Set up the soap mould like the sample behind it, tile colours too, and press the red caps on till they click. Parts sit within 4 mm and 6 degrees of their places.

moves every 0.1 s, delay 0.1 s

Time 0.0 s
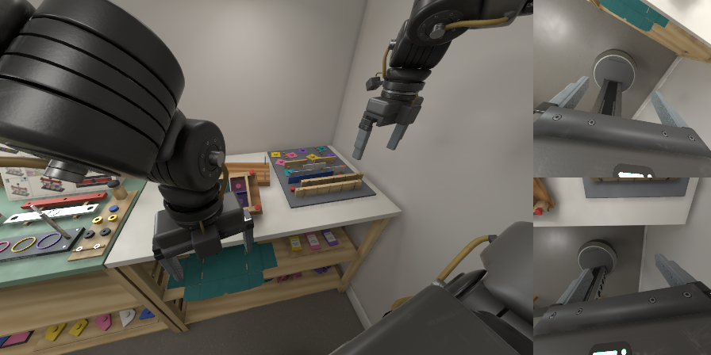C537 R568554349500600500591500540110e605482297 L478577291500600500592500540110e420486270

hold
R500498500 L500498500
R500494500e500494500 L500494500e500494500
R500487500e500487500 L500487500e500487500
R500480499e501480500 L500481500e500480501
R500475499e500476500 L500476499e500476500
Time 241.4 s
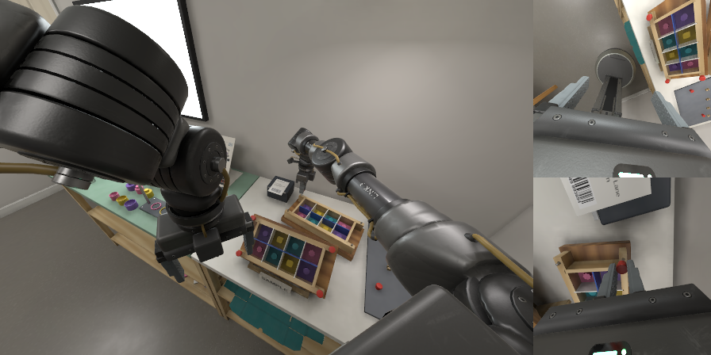C537 R545646416500600500547500588018e547564353 L478579291500600500592500540110e421487270

hold
hold
hold
hold
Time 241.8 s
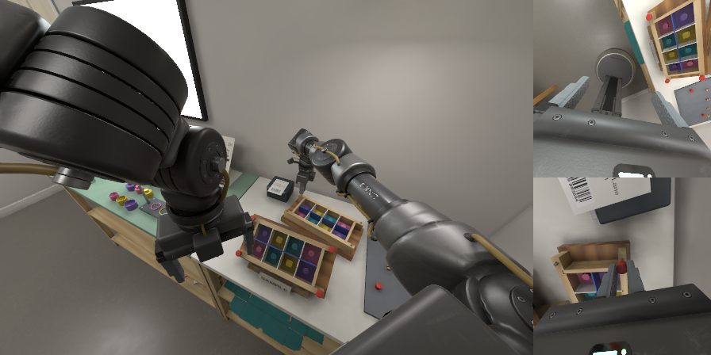C537 R545646416500600500547500588018e548564353 L478579291500600500592500540110e421487270

hold
R501502500
R500504500
R499505500
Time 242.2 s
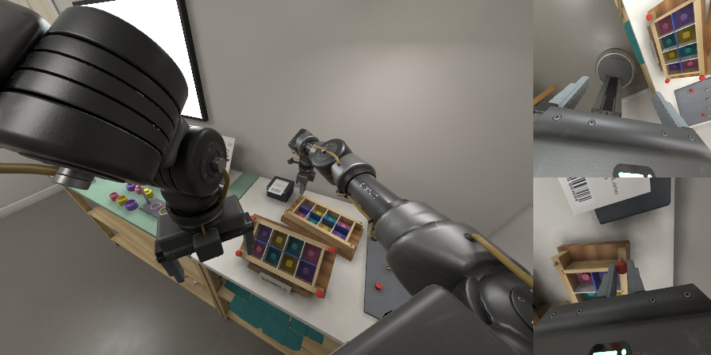C537 R545647416500600500547500588018e547565353 L478579291500600500592500540110e421487270

R499505500
R500505500
R500505500
R500505500
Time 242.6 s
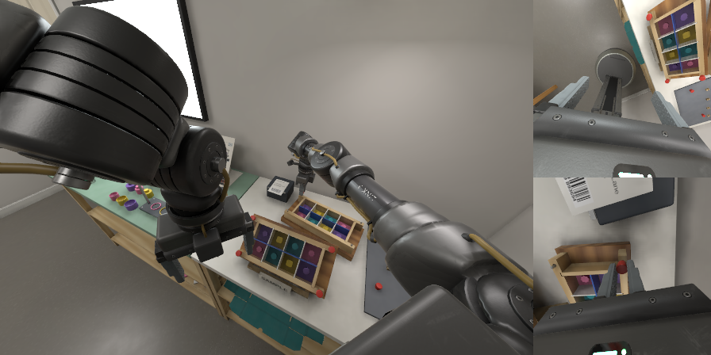C537 R545649416500600500547500588018e547566353 L478579291500600500592500540110e421487270

R500506500
R500506500
R500506500
R499505500
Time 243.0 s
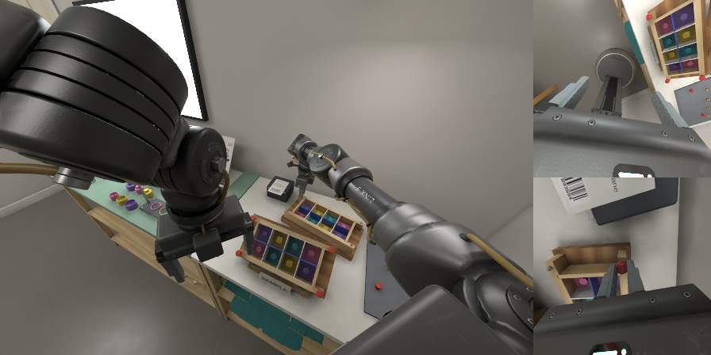C537 R545651416500600500547500588018e546568353 L478579291500600500592500540110e421487270

R500507500
R500508500
R500501501
hold
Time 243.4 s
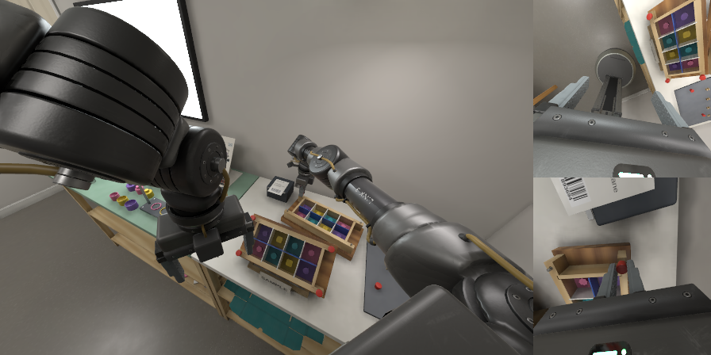C537 R545651417500600500547500588018e546568353 L478579292500600500592500540110e421487271

hold
hold
hold
hold
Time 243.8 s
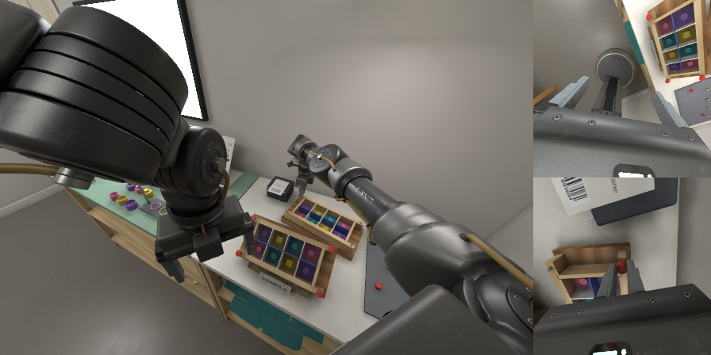C537 R545651416500600500547500588018e546568353 L478579291500600500592500540110e421487271

R500502500
R500504500
R500506500
R500508500
R500511500
R500513500
